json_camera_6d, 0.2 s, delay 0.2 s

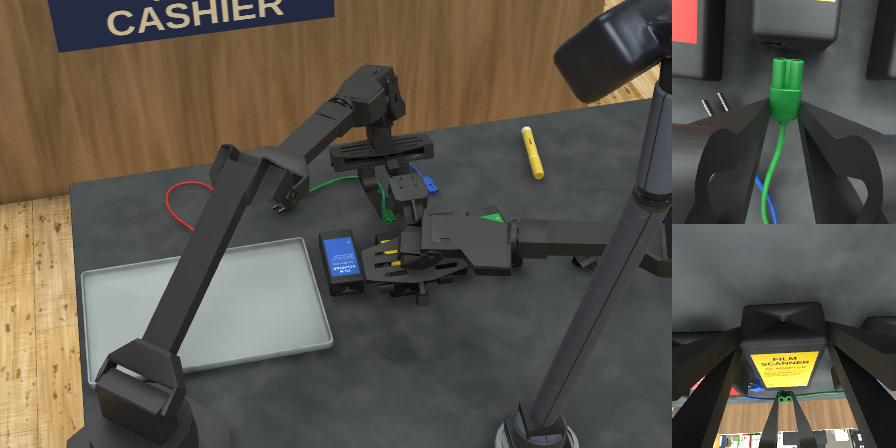R 101 78 1588, -10 31 95, -98 14 -15, 50. L 76 -22 1692, 8 91 41, -98 15 -14, 17. Camera 1957, -2 -75 -66
{"right": {"position": [0.101, 0.078, 1.588], "rotation": [0.181, 0.941, -0.285, -0.978, 0.144, -0.149], "gripper": 0.050}, "left": {"position": [0.076, -0.022, 1.692], "rotation": [0.185, 0.390, -0.902, -0.979, 0.151, -0.136], "gripper": 0.017}}

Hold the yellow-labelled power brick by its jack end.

{"right": {"position": [0.101, 0.078, 1.588], "rotation": [0.182, 0.941, -0.286, -0.978, 0.144, -0.149], "gripper": 0.040}, "left": {"position": [0.076, -0.021, 1.690], "rotation": [0.191, 0.385, -0.903, -0.978, 0.157, -0.140], "gripper": 0.007}}
